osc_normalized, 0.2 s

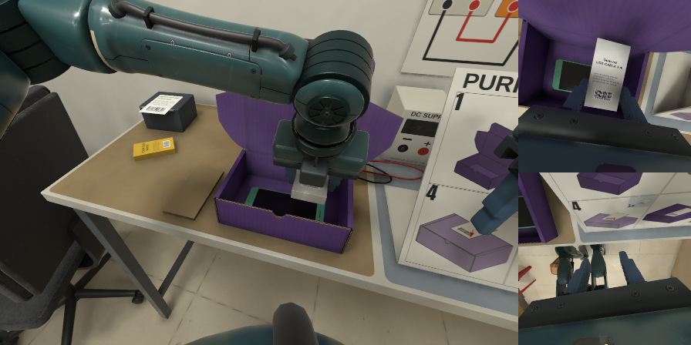R 295 -245 161, 0 0 -100, 0 -100 0, 50. L 405 -43 101, 39 -7 -92, -17 -99 0, 55. Base. Head 7 41. Camera 113 10 365, 75 9 -66, 12 -99 0

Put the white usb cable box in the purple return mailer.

[0.000, 0.000, 0.000, 0.000, 0.000, 0.000, 0.09, 0.000, -0.002, -0.075, 0.000, 0.000, 0.000, 0.09, 0.000, 0.000, 0.000, 0.000, 0.000]
